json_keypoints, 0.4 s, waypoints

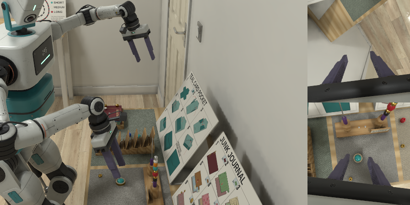R 479 -291 65, 32 -3 -95, -10 -99 0, 56. L 512 364 229, 33 9 -94, -91 27 -30, 70. Base. Camera 649 -1257 865, -5 88 -48, 100 7 2
{"right": {"points": [440.7, -287.0, 178.8, 482.6, -252.8, 65.2, 474.7, -328.3, 64.9]}, "left": {"points": [471.6, 353.4, 341.7, 470.6, 376.8, 215.7, 552.6, 352.1, 242.5]}, "base": [0.0, 0.0, 0.000]}

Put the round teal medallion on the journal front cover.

{"right": {"points": [449.1, -286.6, 129.4, 491.0, -252.4, 15.7, 483.2, -327.8, 15.5]}}
